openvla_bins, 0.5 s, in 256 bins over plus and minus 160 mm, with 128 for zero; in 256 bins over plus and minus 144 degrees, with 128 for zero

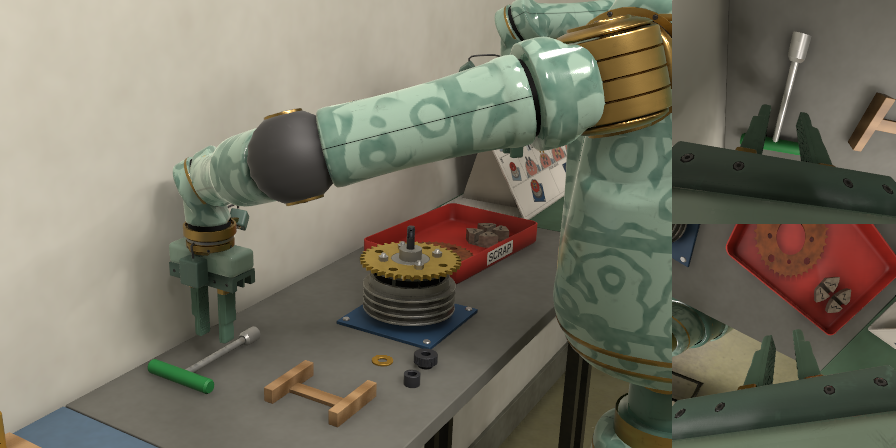R 304 -130 1489, 0 95 32, -20 -31 93, 23. L -165 143 1180, 0 95 31, 83 17 -53, 32. Base. Camera 1402, 0 -95 -32

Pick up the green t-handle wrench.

128 128 128 128 128 128 52 128 153 137 128 128 128 75 128 128 128
